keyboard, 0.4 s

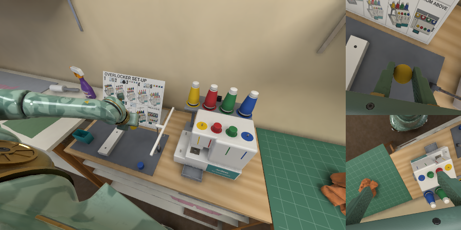R 245 3 86, 0 100 0, -87 0 49, 110. L -190 464 411, 5 87 50, 99 1 -12, 30. Base. Head 30 45. Camera 647, 0 70 71, 100 0 0

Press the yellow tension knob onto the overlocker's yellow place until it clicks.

L> d73 r59 s10 e10 x10
